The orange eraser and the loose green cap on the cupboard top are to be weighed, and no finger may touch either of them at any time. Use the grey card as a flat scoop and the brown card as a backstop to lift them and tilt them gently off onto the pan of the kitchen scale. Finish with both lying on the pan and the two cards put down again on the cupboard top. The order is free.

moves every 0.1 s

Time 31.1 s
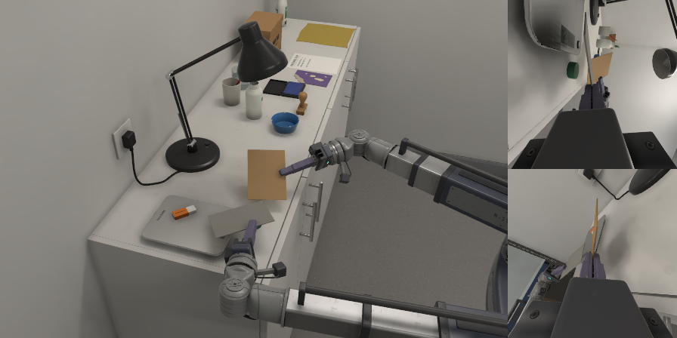C538 R521700502409515462494587549001e597690509 L504701453516516597488402518001e519690387

R508496490506501504500 L542507470498517507500
R509496491506501504500 L540508475496516502500
R508497491506501503500 L534509481495514500500
R507498493505500503500 L521510491494509499500
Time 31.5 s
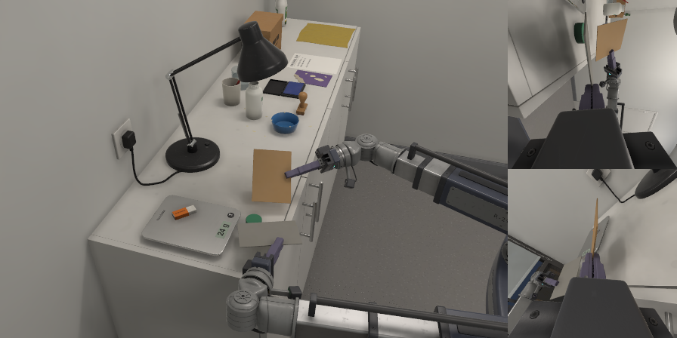C538 R524699498407513465490581557001e601690504 L520704442536522591499403524001e523690381

R504498495503500502500 L508509498494504499500
R502498498502500501500 L502506502
hold
hold
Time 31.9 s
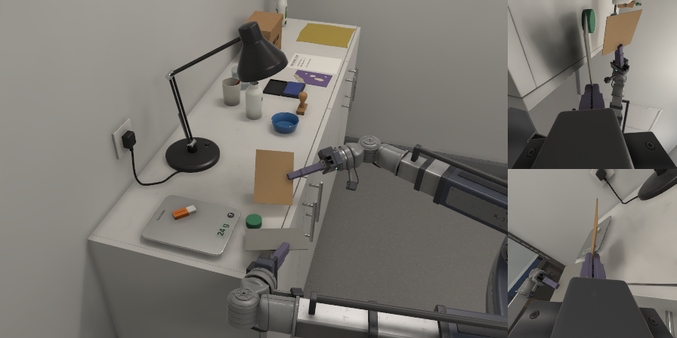C538 R525699496407513465488579560001e602690502 L522707442539527588499404529001e523690383

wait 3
L500499500
hold
hold
R498500497501501500500 L500500501499500500500
R495501493502501500500 L500502502
R491502487504502500500 L499503504498501500500
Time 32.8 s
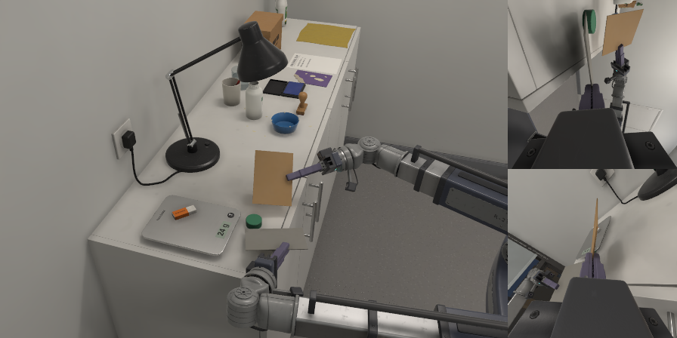C538 R524699495407514466489578561001e602690501 L522708443539528588499405530001e522690383

R489502485505502500500 L499504504497501500500
R490502486505502500500 L499504504
R493502490505501500500 L500503503498500501500
R497503492508501500500
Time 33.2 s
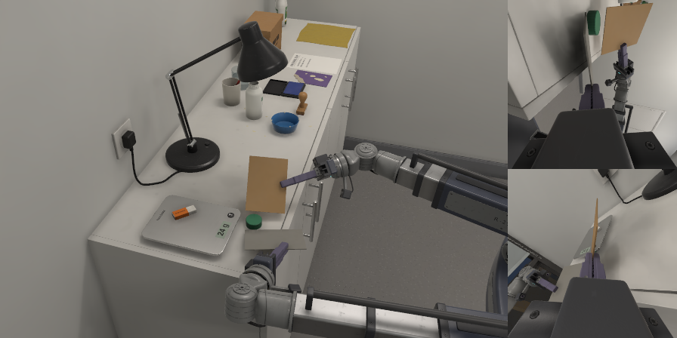C538 R520700490406516469491574567001e599690495 L522710444540531586500406533001e521690385

R500505494510502500500
R502504498508501500500
R502502502
R502502504
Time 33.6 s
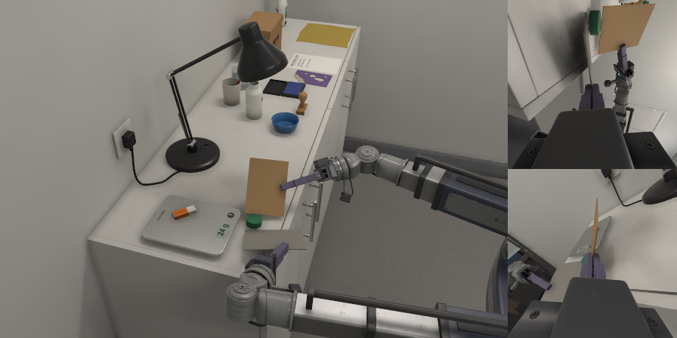C538 R520701489405517473491567574001e600690492 L522710444540531586500406534001e521690385

R501502505
hold
hold
hold
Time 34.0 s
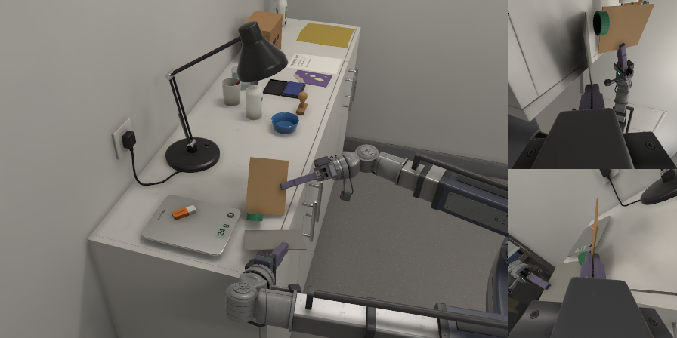C538 R521702490406518472491567574001e600690493 L522710444540531586500406534001e521690385

R501500500
hold
hold
hold
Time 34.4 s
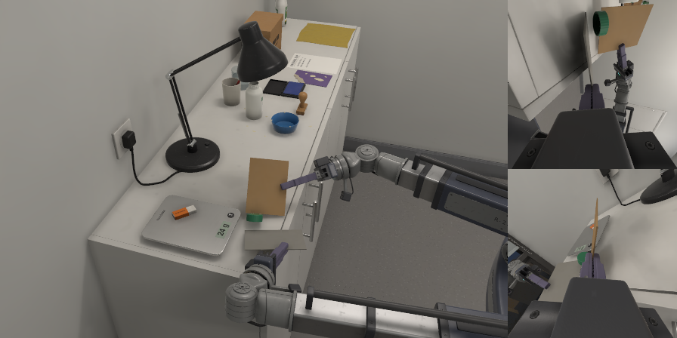C538 R521702490406518472491567574001e600690493 L522710444540531586500406534001e521690385

hold
hold
hold
hold
R499496501495500500500
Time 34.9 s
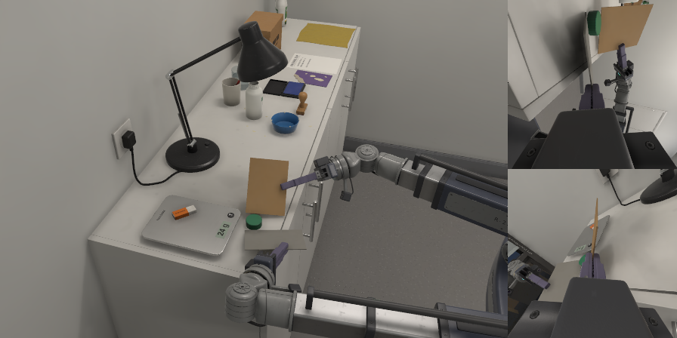C538 R521702490406518472491567574001e600690493 L522710444540531586500406534001e521690385

R497493502491499500500
R497494498492499500500
R499497492
R500500491502500500500
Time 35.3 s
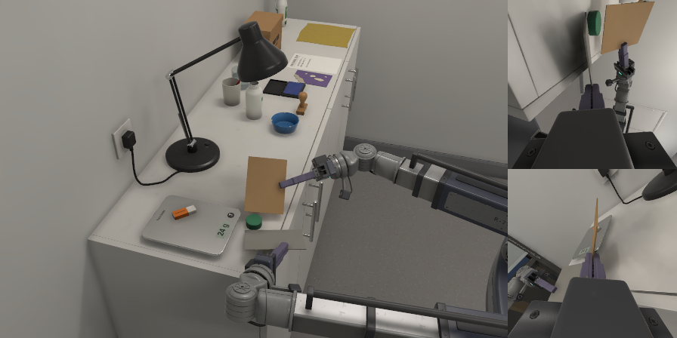C538 R520701489406516470491573567001e599690494 L522710444540531586500406534001e521690385

R501502495506501500500
R501503497507501500500
R501502497506501500500
R500502497504500500500
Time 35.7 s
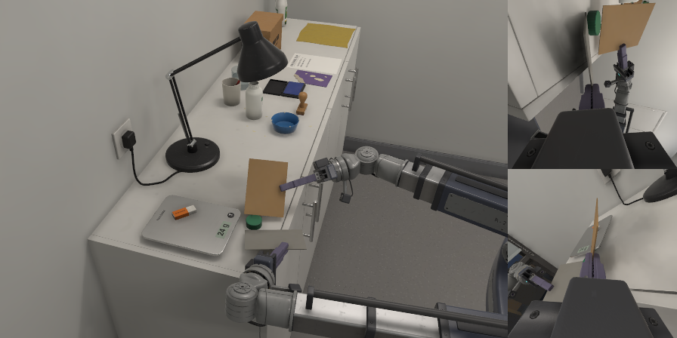C538 R520701488405517473491568573001e600690491 L522710444540531586500406534001e521690385

hold
R500503501
R501503503
R502503505
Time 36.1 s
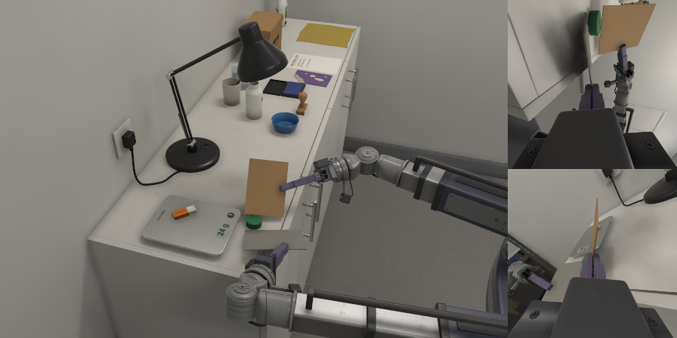C538 R520701488405517473491567573001e600690491 L522710444540531586500406534001e521690385

R502503505
hold
R500501501501500499500
hold
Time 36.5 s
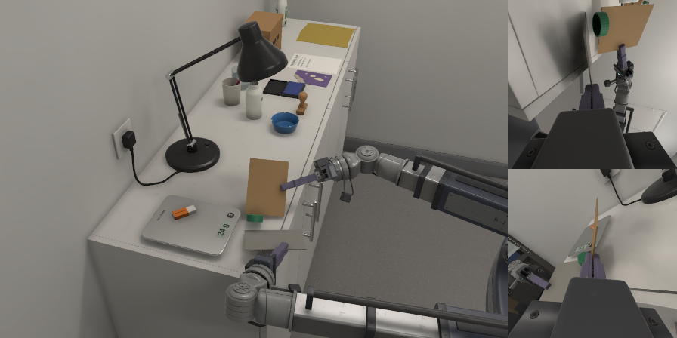C538 R521702489406518473491567574001e600690492 L522710444540531586500406534001e521690385

hold
hold
R499502503494500496500
R497505506488499493500
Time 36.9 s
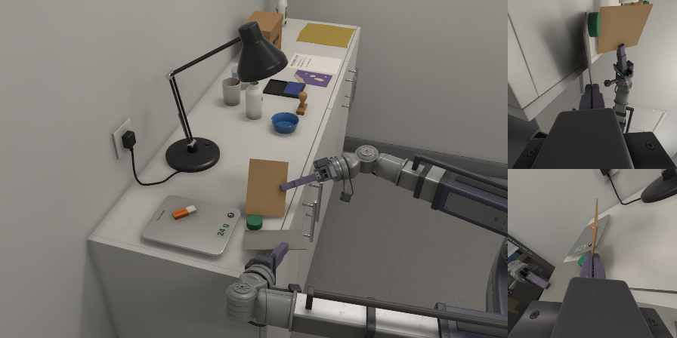C538 R520703490406519472493569572001e600690493 L522710444540531586500406534001e521690385

R496506509485499492500
R497505508485499492500
R498503504491499495500 L500499501
R499500501497500498500 L500499504
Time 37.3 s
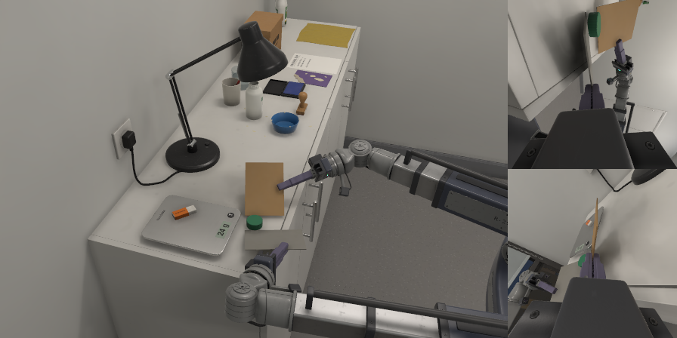C538 R519705493409523467499581558001e596690499 L522710445540531586500406534001e521690386

L500499507
L501499510
L501499513
L501499514
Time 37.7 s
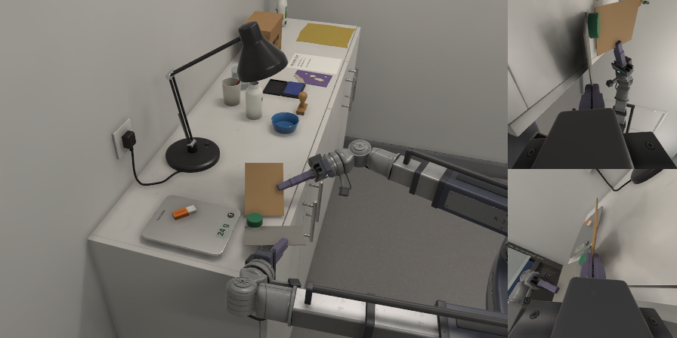C538 R519705493409523467500582558001e596690499 L522710449540531586500406534001e521690389

L500500515
L501500514
L501500511
R501499500 L500499507
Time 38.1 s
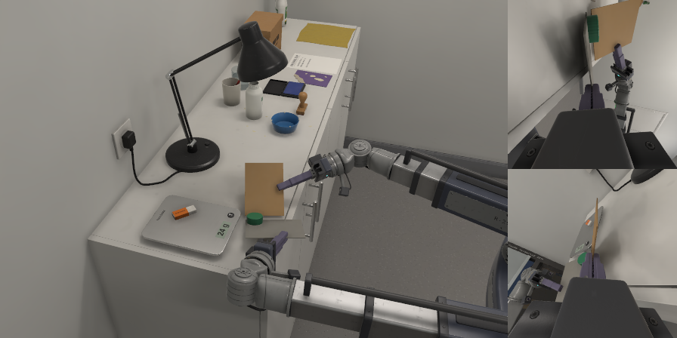C538 R519705493409523467500582558001e596690498 L522710454540531586500406534001e521690394

R502498502499500500500 L500496503501500500500
R503497505497500500500 L500493499503500500500
R504495509495500500500 L501488496505500500500
R505495512494500500500 L501485496507500500500
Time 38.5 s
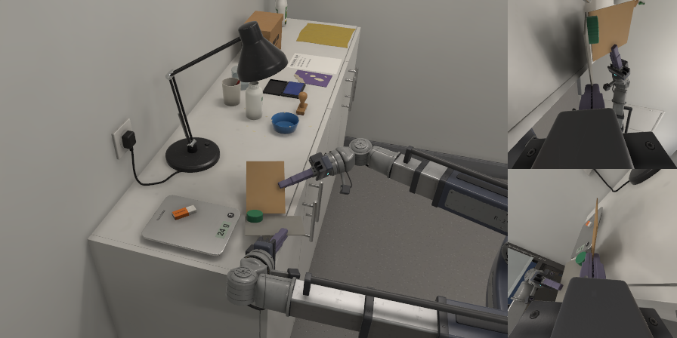C538 R520704495408522466500584554001e597690501 L522708454540527588500405530001e521690393

R505495511495500500500 L500486496507500500500
R504496508496500500500 L500489497505500500500
L500493498
hold
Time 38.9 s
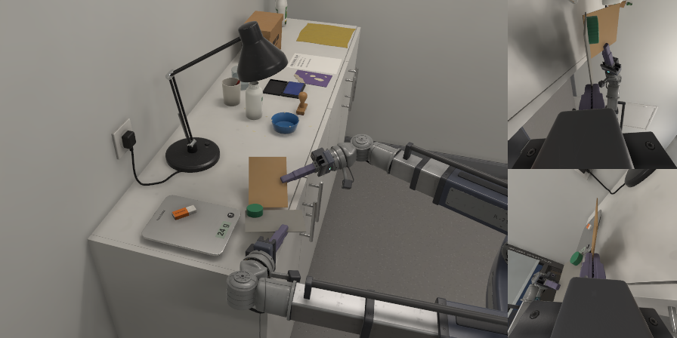C538 R521703498409520465500587549001e598690504 L522704453540521589500403523001e521690391

hold
hold
R503493510496500501500 L491499498500496500500
R506488521492501502500 L478499497500490500500
R513487535487503501500 L463498495500483500500
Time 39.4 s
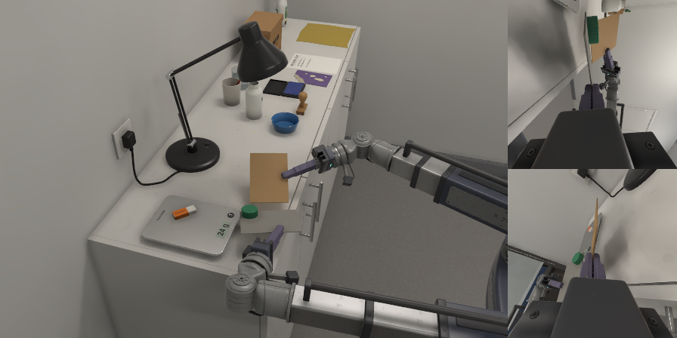C538 R523701502408517464499590545001e599690508 L518703453534521592498403523001e521690390

R519491544484506498500 L452498493501478500500
R525498549483509494500 L450497493501477498500
R529504549482511492500 L454496495501478496500
R532507547482512491500 L463494500502482492500
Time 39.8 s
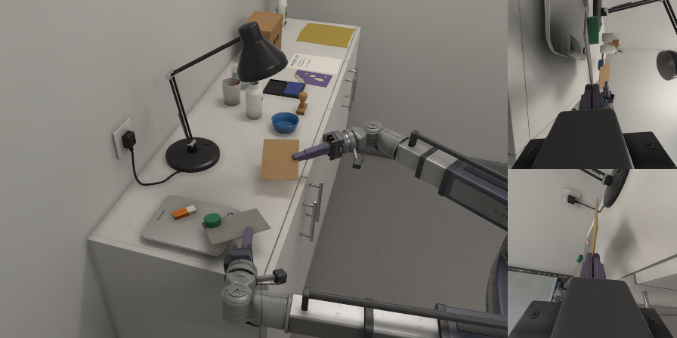C538 R532700522405515471509597521001e608690521 L498703450505519598488403520001e519690384

R533507544483512491500 L472492504503486488500
R530507538485511493500 L480491509504491484500
R523505529488509495500 L487490511505494483500
R513503516493505497500 L492491509505495485500
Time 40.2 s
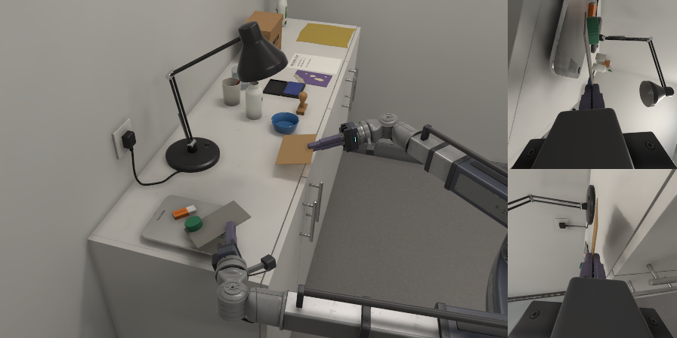C538 R544703538404520482521598497001e618690528 L489700454494515599466407512001e517690387

R506501506 L494491505505496488500
L496491502504497491500
R500499499500501500500 L496491500504497492500
L496492500504498492500
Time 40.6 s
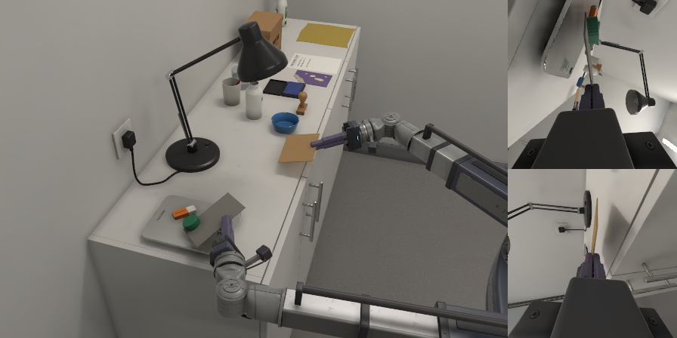C538 R546704540404521484522597494001e619690529 L486697455491510599452413504001e517690388

L496492499504498492500
R500499500 L496492499504497493500
L496492499504497493500
L496492500504498493500
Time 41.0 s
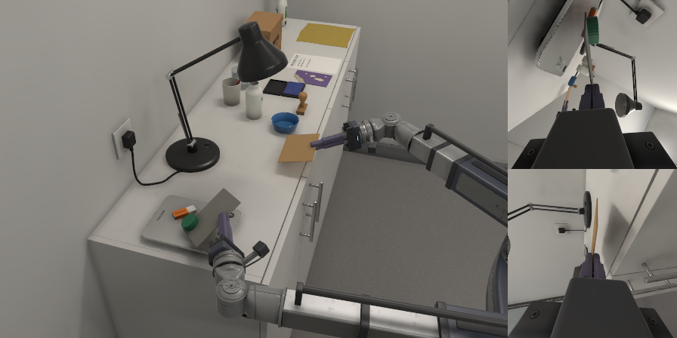C538 R546704540404521484522597494001e619690528 L485694455488505599442418497001e517690388

L496493500504498493500
L497494500503498494500
L499495500502498496500
L499497499501499498500
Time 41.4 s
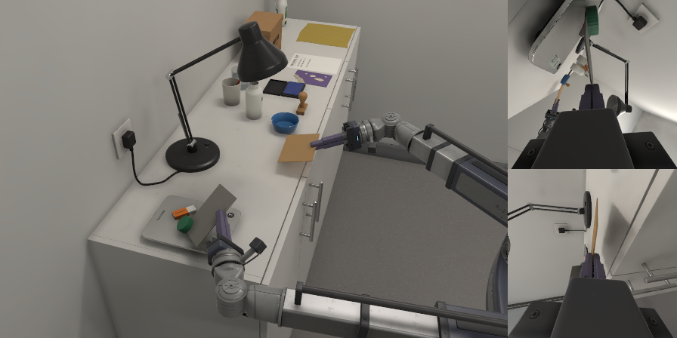C538 R546704540404521484522597494001e619690528 L483692455485502599436424492001e517690388

hold
L500499499
hold
hold
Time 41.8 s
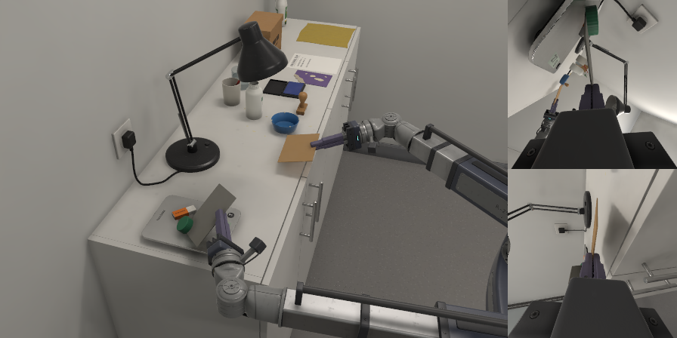C538 R546704540404521484522597494001e619690528 L483692455485502599435424492001e517690388

hold
L503500500499501502500
L507501500498501503500
L512503500497502506500
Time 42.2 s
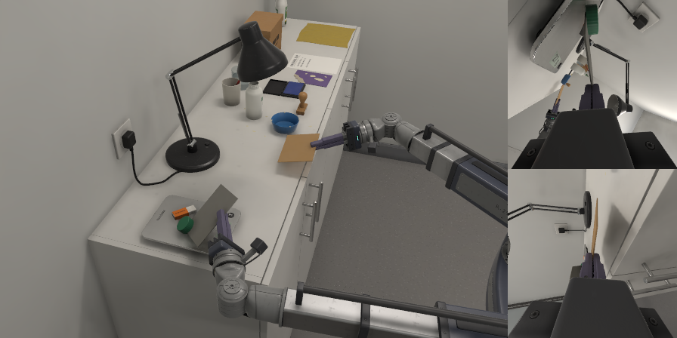C538 R546704540404521484522597494001e619690528 L484692455486503599437423493001e517690388

L516505500496503508500
L517506500496503509500
L518506500496503509500
L520506500496503509500
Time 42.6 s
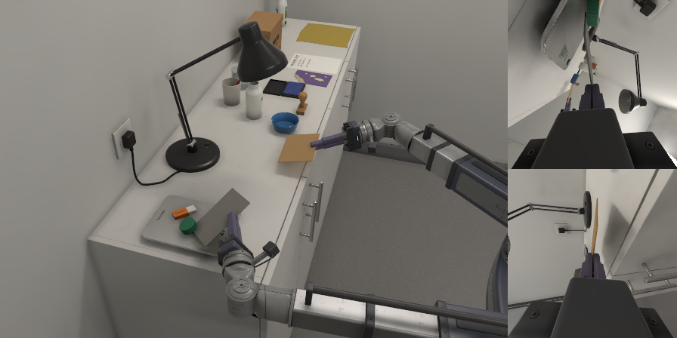C538 R546704540404521484522597494001e619690528 L491695455490507599447415500001e522690388

L522506499496503510500
L523506496495503513500
L524507493495504516500
L524509490494504520500
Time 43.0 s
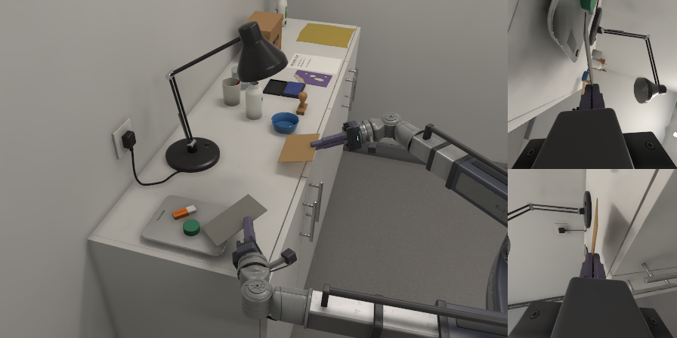C538 R546704540404521484522597494001e619690528 L501698454492512599463407508001e530690387

L523510491493503522500
L523508505494498518500
R501500499 L523506523495492512500
R501501500500500499500 L523504538496486505500
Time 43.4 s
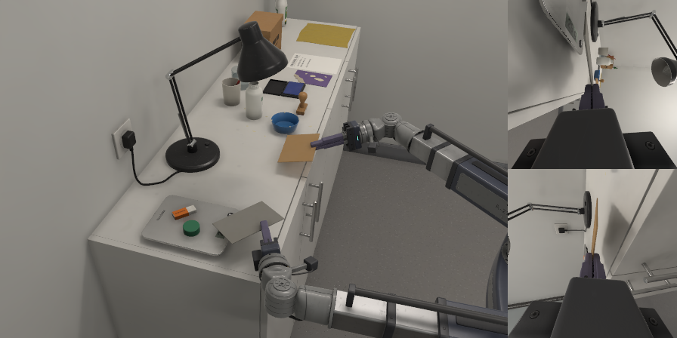C538 R546704540404521484522597494001e619690528 L510701456486518597487402516001e543690389

R501502500 L523503545498482501500
R501502499500500499500 L523502547498480499500
R501501499499500499500 L522502545499481499500
R501501499499500499500 L521502541499482499500
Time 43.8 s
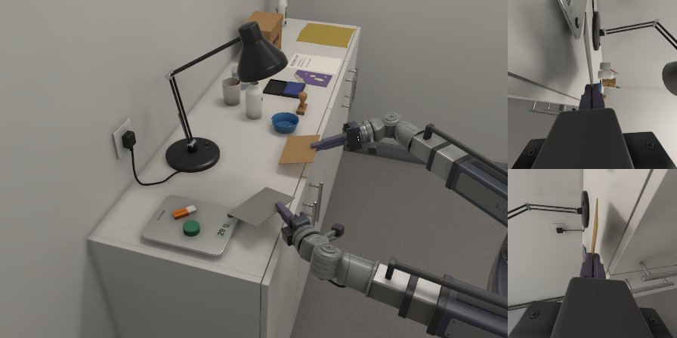C538 R546705539404523484524597494001e619690528 L520703475461520590484402515001e566690407

R501502500500500499500 L519502537499483499500
R501502499500500499500 L516500531500486499500
R501502499500500499500 L513499525500489500500
R500502499500499499500 L510498519500492500500
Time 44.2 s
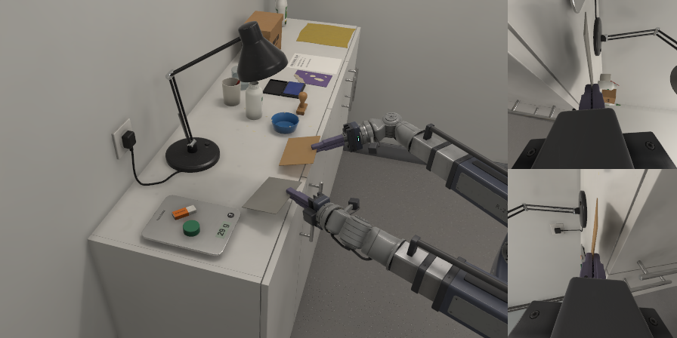C538 R547706539404525484526596493001e620690528 L527704489444522580480403512001e580690422

R500502499499500499500 L509498515500494500500
R501502499499500499500 L507500513500495500500
R501502499500500499500 L506500511500495500500
R501502500500500499500 L505500510500496500500
